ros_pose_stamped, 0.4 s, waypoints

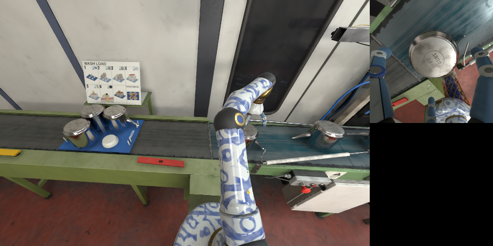R 601 -166 189, 0 0 -100, -91 -41 -1, 142, tips 0 -90 142, 78 45 142, -78 45 142. Base. Camera 23 155 705, 73 4 -68, 6 -100 0
pose: {position: {x: 0.6014, y: -0.1658, z: 0.1885}, orientation: {x: -0.838, y: 0.545, z: 0.000, w: 0.003}}
gripper: {position: 0.1421}
thumb: {thumb_x: 0.0000, thumb_y: -0.0901, thumb_z: 0.1415}
index: {index_x: 0.0776, index_y: 0.0448, index_z: 0.1420}
middle: {middle_x: -0.0777, middle_y: 0.0448, middle_z: 0.1419}
base: {forward: 0.0000, left: 0.0000, turn_left: 0.000}

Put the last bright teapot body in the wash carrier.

pose: {position: {x: 0.5994, y: -0.1707, z: 0.1885}, orientation: {x: -0.836, y: 0.549, z: -0.003, w: -0.001}}
thumb: {thumb_x: 0.0000, thumb_y: -0.0949, thumb_z: 0.1385}
index: {index_x: 0.0824, index_y: 0.0478, index_z: 0.1382}
middle: {middle_x: -0.0825, middle_y: 0.0476, middle_z: 0.1381}
